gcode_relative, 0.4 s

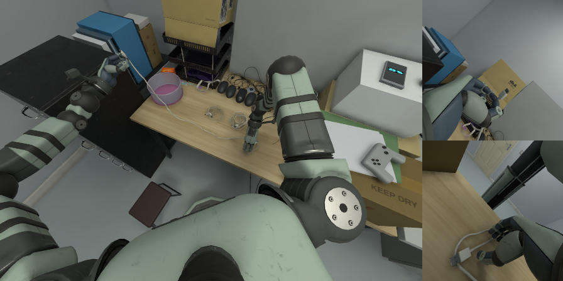R 359 -326 775, -7 -5 -100, -75 67 2, 40, tips 13 13 104, 17 66 105, 3 66 105, -10 66 102. L 659 86 1153, 5 -98 21, -100 -6 -1, 0, tips 14 -32 91, 16 -42 92, 5 -38 53, -8 -36 47. Camera 117 -22 1442, 45 -16 -88, -33 -94 0

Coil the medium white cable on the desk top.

T1 G91 G1 X-0.9 Y0.5 Z-10.0 A0.0 B0.1 C0.6 S40.2
T2 G91 G1 X-0.2 Y0.8 Z-0.1
